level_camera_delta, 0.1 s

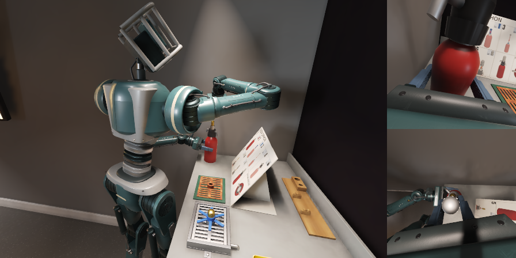R 134 237 1055, -3 88 47, 100 -1 9, 33. L 137 474 1073, 97 18 -18, -18 0 -98, 83. Base. Camera 573, 1 31 95, 100 -4 0

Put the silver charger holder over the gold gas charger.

R500500503500500500492 L500500500500500500490 B500500500
